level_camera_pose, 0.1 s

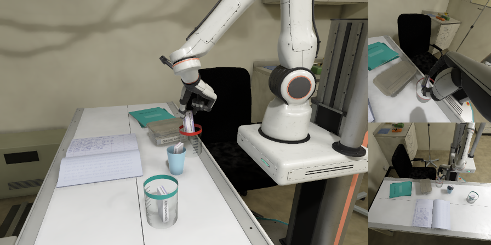R 21 349 991, -25 93 27, 72 -1 69, 24, tips 21 35 177, 22 99 178, 9 62 103, -14 57 92, -31 55 83. Camera 540, 0 37 93, 100 0 0
R505587498475593527572499569024t500500500i500500500m500500500r500500500l500500500

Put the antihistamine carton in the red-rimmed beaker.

R507593497474593527572500570023t500501500i500499500m500500501
